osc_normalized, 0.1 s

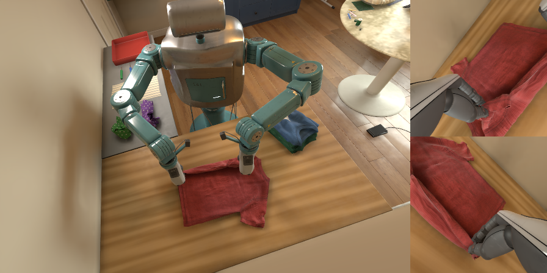R 624 -85 40, -42 -13 -90, 86 26 -44, 0, tips 16 37 125, 22 50 125, 4 45 124. L 588 174 73, -42 -6 -91, -90 -12 42, 0, tips 15 -38 125, 22 -51 126, 4 -48 124. Base. Camera 936 133 818, -54 -14 -83, -7 99 -12

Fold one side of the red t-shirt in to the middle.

[0.007, 0.003, -0.011, -0.009, 0.032, -0.001, 1.00, 0.000, 0.000, 0.000, 0.000, 0.000, 0.000, 0.000, 0.000, 0.000, 0.031, 0.008, -0.039, -0.004, 0.035, -0.040, 1.00, 0.000, 0.000, 0.000, 0.000, 0.000, 0.000, 0.000, 0.000, 0.000, 0.000, 0.000, 0.000]
